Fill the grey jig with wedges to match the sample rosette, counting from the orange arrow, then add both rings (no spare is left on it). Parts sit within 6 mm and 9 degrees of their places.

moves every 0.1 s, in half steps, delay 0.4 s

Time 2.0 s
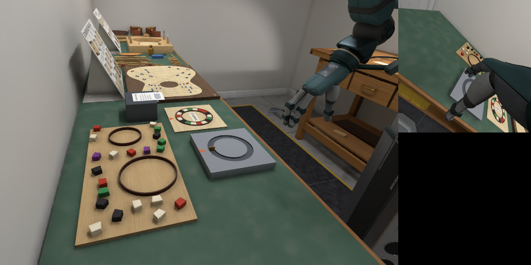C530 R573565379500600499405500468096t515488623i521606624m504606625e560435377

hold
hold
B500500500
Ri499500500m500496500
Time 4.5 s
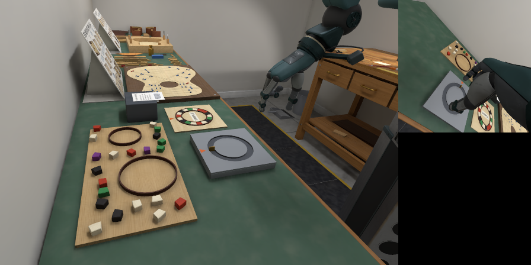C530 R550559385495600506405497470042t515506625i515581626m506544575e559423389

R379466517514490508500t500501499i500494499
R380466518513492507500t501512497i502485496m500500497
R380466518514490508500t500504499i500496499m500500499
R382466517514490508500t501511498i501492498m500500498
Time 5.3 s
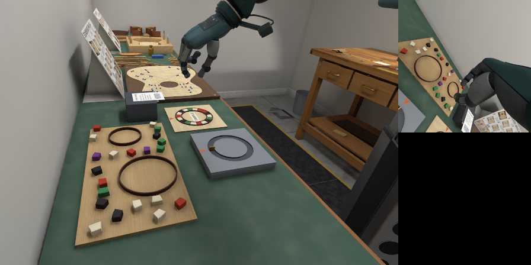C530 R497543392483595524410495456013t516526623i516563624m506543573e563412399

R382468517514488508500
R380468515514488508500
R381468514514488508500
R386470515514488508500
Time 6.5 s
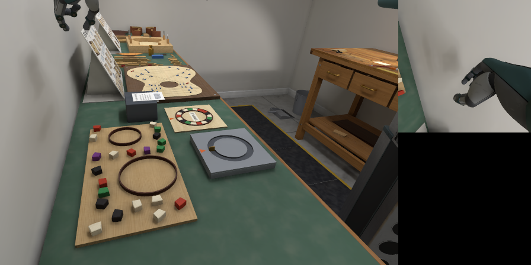C530 R427523403464582544423500436018t515524624i515569625m506544575e550447403

hold
R500508500
R500514500e500512500
R500522500
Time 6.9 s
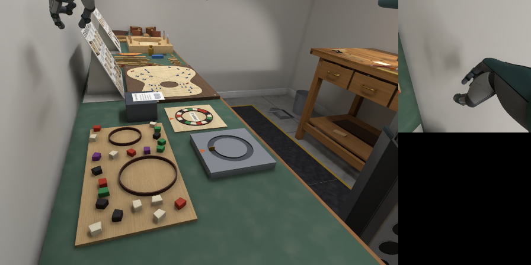C530 R426522403462581545423500436018t515524624i515569625m506544575e550451403

R500530500e500526500
R500536500e500534500
R500548500e500544500
R500550500e500546500
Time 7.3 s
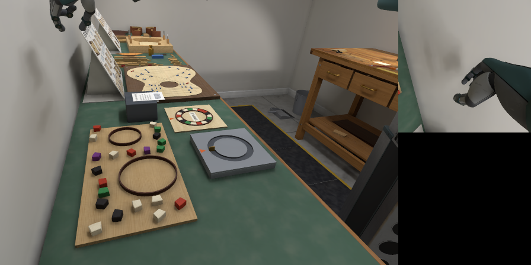C530 R426524403462581545423500436018t515524624i515569625m506544575e550452403

R500556500e500550500
R500552500e500548500
R500546500e500544500
R500544500e500542500
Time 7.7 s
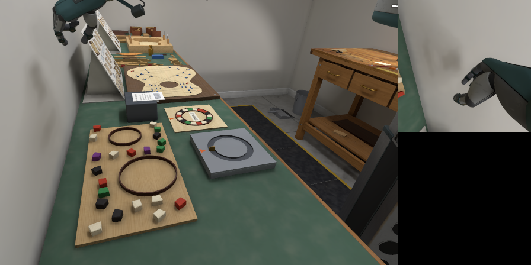C530 R426534403462581545423500436018t515524624i515569625m506544575e550463403

R500548500e500544500
R500548500e500544500
R500546500e500542500
R500546500e500542500
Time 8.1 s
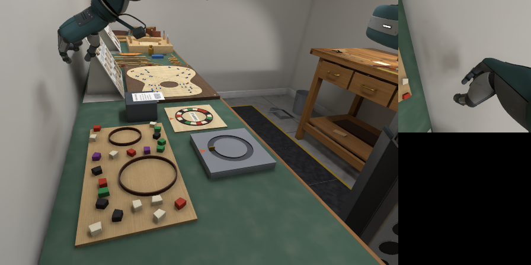C530 R426543403462581545423500436018t515524624i515569625m506544575e550471403

R500546500e500544500
R500548500e500544500
R500548500e500544500
R500548500e500544500
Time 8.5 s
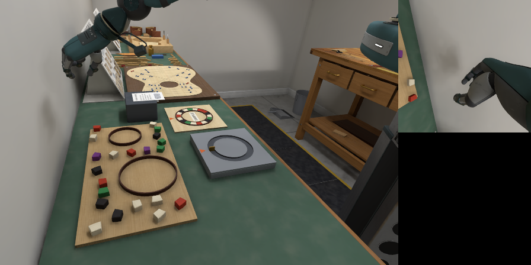C530 R426553403462581545423500436018t515524624i515569625m506544575e550481403

R500546500e500542500
R500546500e500542500
R500546500e500542500
R500548500e500544500
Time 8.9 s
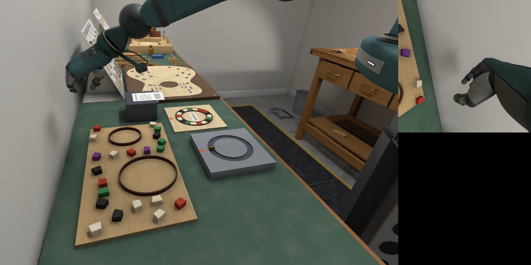C530 R426563403462581545423500436018t515524624i515569625m506544575e550491403

R500548500e500544500
R501548501e500544500
R501546501e500542500
R500546500e500542500
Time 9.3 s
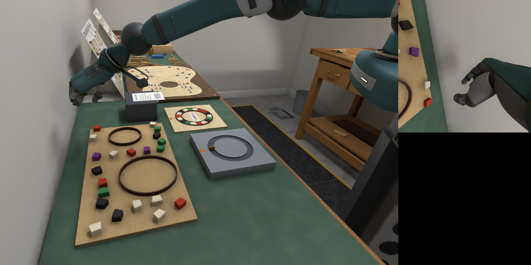C530 R426573403462581545423500436018t515524624i515569625m506544575e550501403

R500546500e500544500
R500548500e500544500
R500544500e500542500
R500536500e500536500
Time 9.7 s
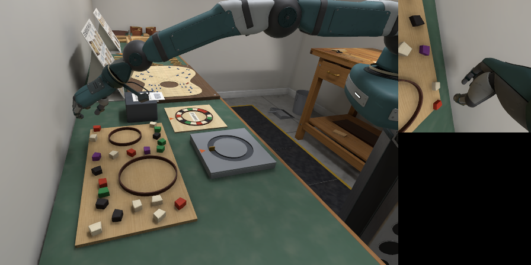C530 R426583403462581545423500436018t515524624i515569625m506544575e550511403

R500528500e500526500
R500520500
R500512500
hold
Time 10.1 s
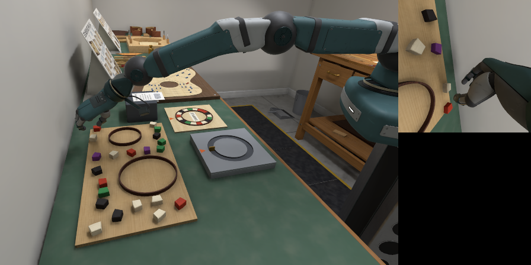C530 R426593403462581545423500436018t515524624i515569625m506544575e550521403

hold
R500504500
hold
hold
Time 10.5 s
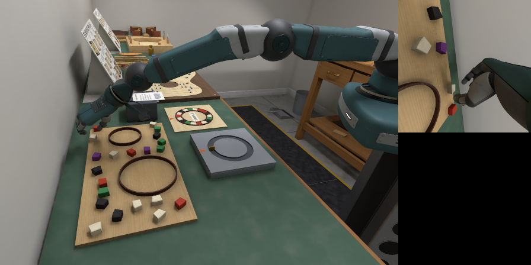C530 R426596403462581545423500436018t515524624i515569625m506544575e550525403

R502512504501500499500
R502522507
R500524506
R500520503
R500516500
R500510500t500505500i500496500
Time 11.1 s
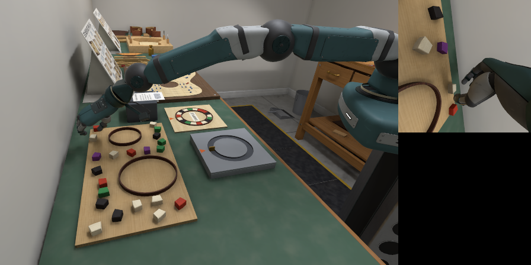C530 R426597403463581545423500436018t515524624i515569625m506544575e550526403

R500508500
Rt500505500
Rt500504500i500496500
Rt500504500i500496500
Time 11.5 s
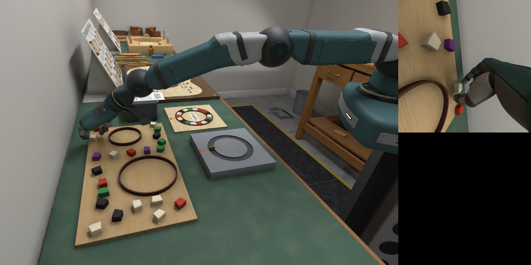C530 R426600404463581545423500436018t515524624i515569625m506544575e550529404

Ri500496500
Rt500504500i500496500
Rt500499500i500499500
Rt500503499i500497499m500500499
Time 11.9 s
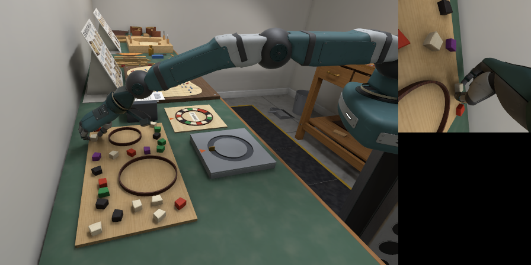C530 R426601404463581545423500436010t515529624i516565625m506544575e550530404

R500502500t501506498i501494498m500500497
hold
Rt501507499m500500497
R500498500m500500497
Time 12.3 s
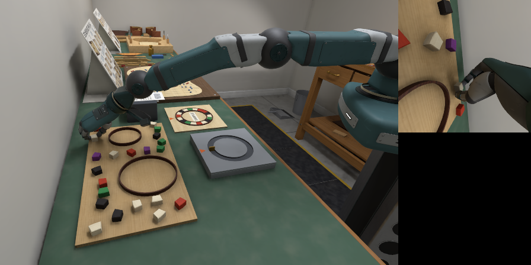C530 R426601404463581545423500436007t515531625i516562626m506544575e550530404

R500484500499502499500m500500497
R503468500496504496500m500500497
R517456500484516488500
R534454499470530479500m500500497
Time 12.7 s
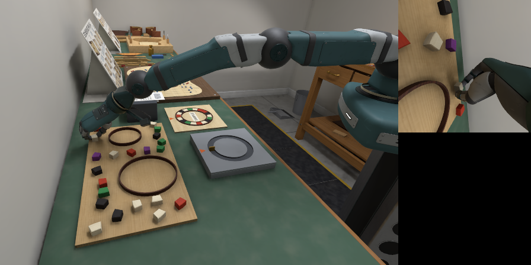C530 R426601404463581545423500436005t515532624i516561625m506544572e550530404

R549464497460544470500
R559478496455556463500
R564490497455564460500m500501498
R568498498459566458500
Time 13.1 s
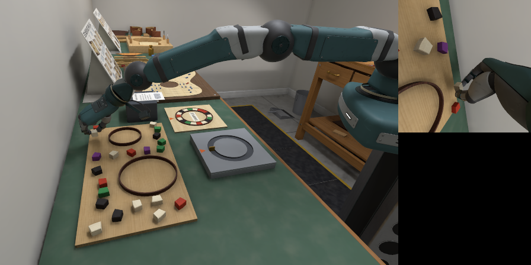C530 R429594403472587541418500443005t515533625i516561625m506544568e550520404

R569500500464570460500
R569502500468572461500
R571504498474574461500
R572506497479576461500
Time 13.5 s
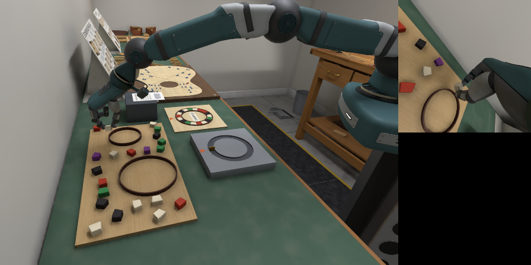C530 R441590402504598518404508474005t515533625i516561625m506544566e551513405

R572506497484576459500
R575506497489576459500
R575504497495576459500
R576504495500576459500
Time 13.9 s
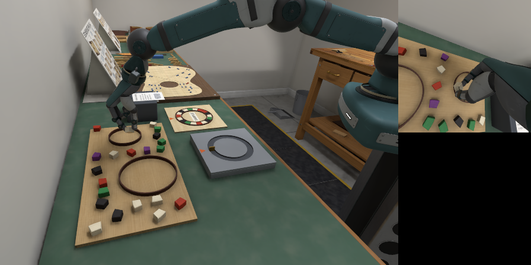C530 R457590400532593484409535521006t515533625i516561625m506545565e553507406

R578504494506574462500
R579504493512574462500
R579502490516572460500
R579502487522570460500
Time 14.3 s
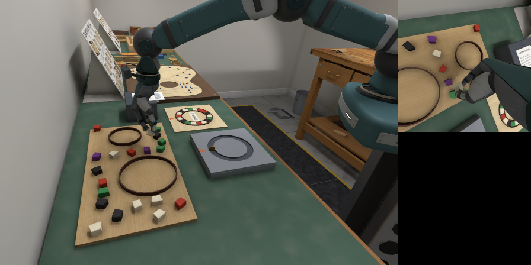C530 R473590398539580455446560560006t515533625i516561625m506545565e555501407

R577504486527566460500
R576502484533562460500
R576502484539560462500
R575504483543554464500
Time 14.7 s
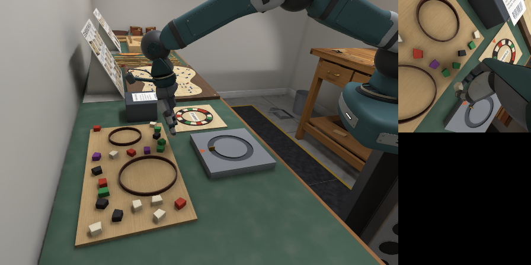C530 R490589396531574441504561579006t515533625i516561625m506545565e557496406

R566506483542544468500
R553510485538534472500
R537516491528524480500
R521520495517514488500
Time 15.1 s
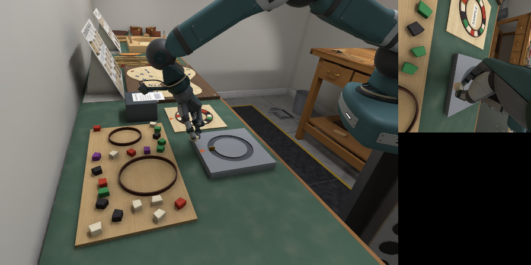C530 R506590394525581446556534576006t515533625i516561625m506545565e558493402

R511516497
R504508498501500499500
hold
hold
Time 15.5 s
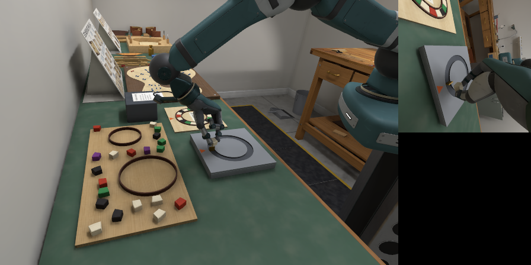C530 R518591391528588462578502562006t515533625i516561625m506545565e557496398

hold
hold
R499504501
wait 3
R501506496503502503500
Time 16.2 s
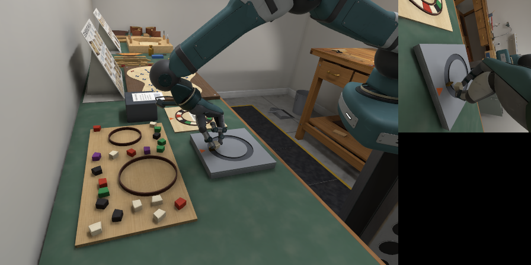C530 R519593391529589464580498560006t515533625i516561625m506545565e557497398

R501510493506504506500
R500514494
R497516500
R497514503499500501500
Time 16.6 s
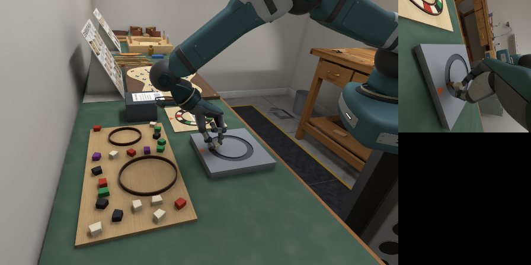C530 R519593391529589464580498560006t515533625i516561625m506545565e557497398

R500510503
R501510501
R500512500t500505498i500496499
R499510501t500502500i500499500
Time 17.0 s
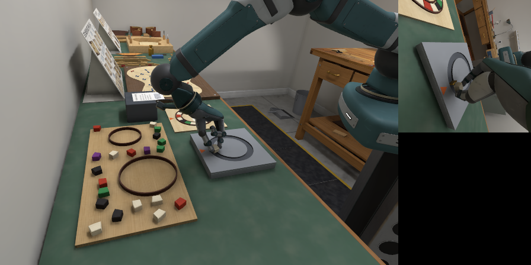C530 R519596390527590466581499559006t515533625i516561625m506545565e557498397

Rt500499500i500501500
Rt500497500i500503500
Rt500496500i500504500
hold
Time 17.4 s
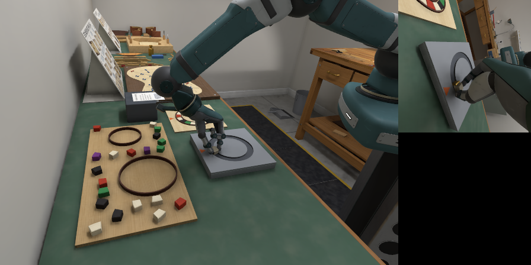C530 R519598391526590466581499559006t515532624i516562625m506545565e556498397

Rt501497500i500501500m500499503
Rm500498503
Rt500499500m500499504
Rm500499503
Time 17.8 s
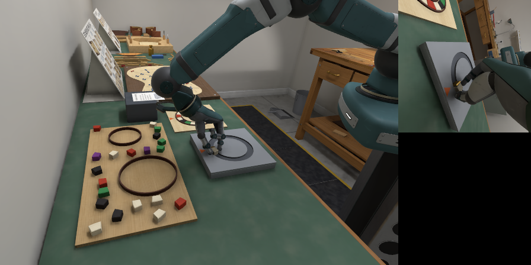C530 R519598391526590466581499559011t515529625i516565625m506545565e556499397

Rm500500502
Rm500500502
hold
R500500500t500499500i499501500m500501501
R499484499499498501500
R494468497494494503500i500501500m500500502
R479466491480480512500m500500502
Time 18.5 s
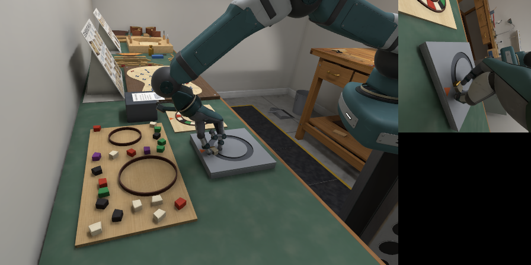C530 R519598391526590466581499559012t515527625i516566625m507543570e556499397

R459474483468464522500m500500502
R441484474460448531500m500500502
R433494469456438535500
R429500468458432538500
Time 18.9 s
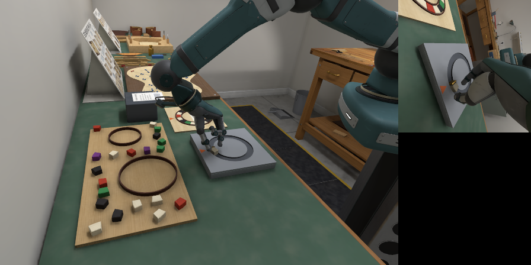C530 R517593390525589463578503562014t515526625i515567625m507543571e557496397

R426502468464428540500
R424502466468426542500
R426502465474422542500
R427502463480420541500
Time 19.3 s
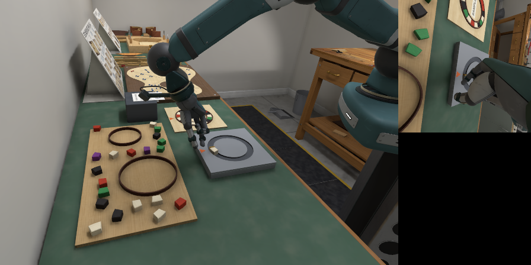C530 R504590383525581447544540581014t515526625i516567625m507543573e559492397

R426500462485420544500
R427500461491420547500
R427502458497420547500
R428500456502420547500
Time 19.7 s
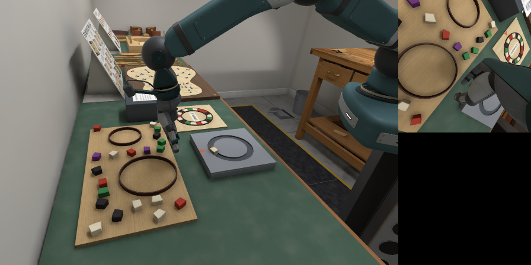C530 R487590375535577447474562574014t515526625i516567625m507543574e559493395

R431500456508420546500
R434502456514422549500
R434506456517426549500
R443512462521436545500
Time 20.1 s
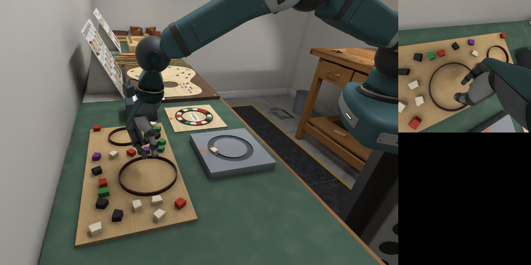C530 R473590368536586463425550544014t515526625i516567625m507543574e558495393

R454518467521446539500
R470526477515464528500
R484530488507480518500
R494522494503492508500
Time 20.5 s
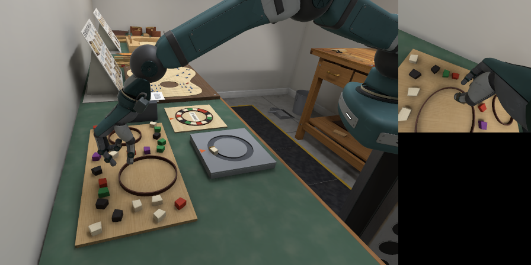C530 R458590360517598490402517496014t515526625i516567625m507543574e557500389

hold
R501502499
hold
hold
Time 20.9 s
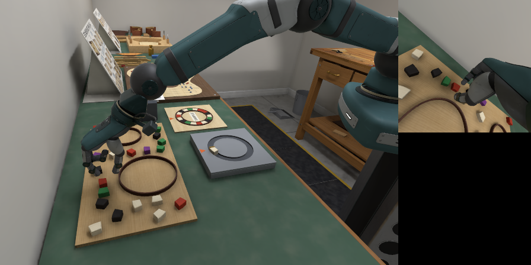C530 R452595356501600502404501473014t515526625i516567625m507543574e556505386

hold
R500502500
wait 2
R493512496
R487522493
R491526495
R497520497
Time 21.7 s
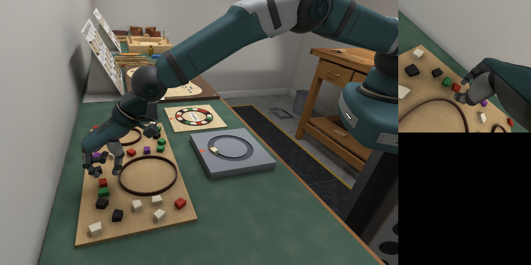C530 R452596356500600502404500473014t515526625i516567625m507543574e556505386

R500514500
R500510500t500506500i499495500
hold
Rt500506500i500495500
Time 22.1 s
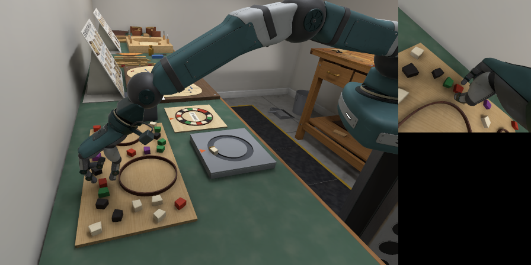C530 R450599355500600502404501473014t515526625i516567625m507543574e555510386

R500502500t500505500i501494500
Rt500501500i500498500
Rt501504498i501495498
Rt501507497i501494497m500500497
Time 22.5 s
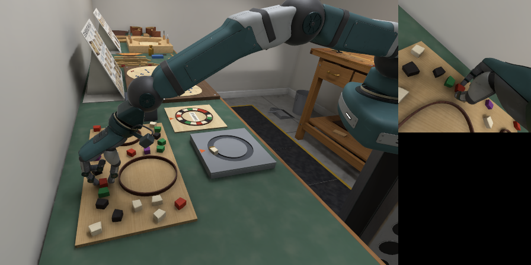C530 R450601355500600502404501473007t515531625i515563626m507543574e554511386

Ri501494498
R500498500t500508498m500500497
R501484501i501493499m500500497
R504466504t500507499m500500497
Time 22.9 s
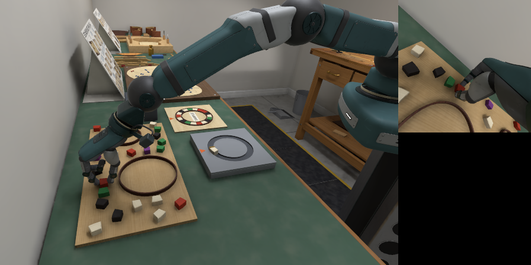C530 R450601355500600502404500473006t515532624i516561625m507543574e554512385

R527454518500502500500m500500497
R555452536500504500500
R583466555499506499500m500500497
R602484567499510499500
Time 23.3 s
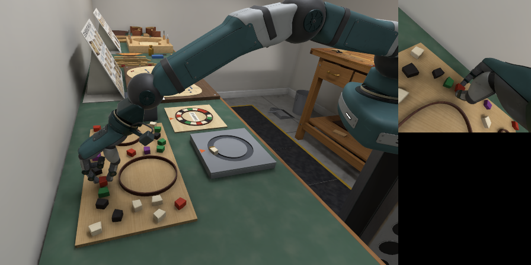C530 R450598355500600502404500473005t515533624i516562626m507544570e555510386

R609498574499510499500
R613502575500510497500m500501499
R613502575498512496500
R613502575498514496500
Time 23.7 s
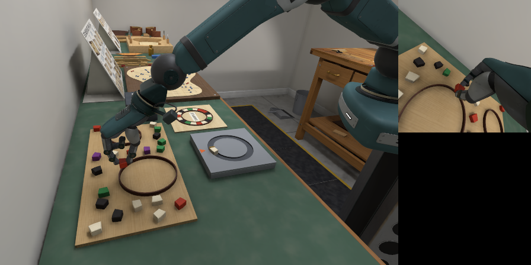C530 R464590364499600501403500477005t515533625i516561626m507544566e561491389

R612504577499514499500
R609504574499514499500
R596506567500514497500
R581512558500512497500
